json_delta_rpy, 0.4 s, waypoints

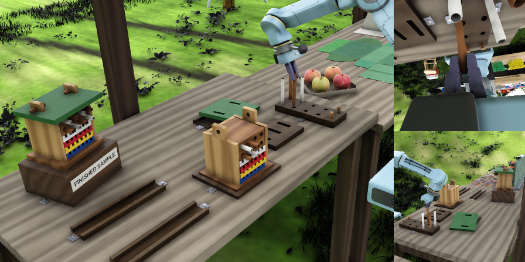R 559 49 149, -40 0 -91, 0 -100 0, 11. Base. Camera -295 1334 771, 64 -60 -47, -71 -70 -8

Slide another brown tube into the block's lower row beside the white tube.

{"arm": {"position": {"x": -56.1, "y": 55.1, "z": 32.4}, "rotation": {"roll": -0.1, "pitch": -12.6, "yaw": 0.0}, "grip": 0.11}, "base": {"forward": 0.1, "left": 0.1, "turn_left": 0.0}}
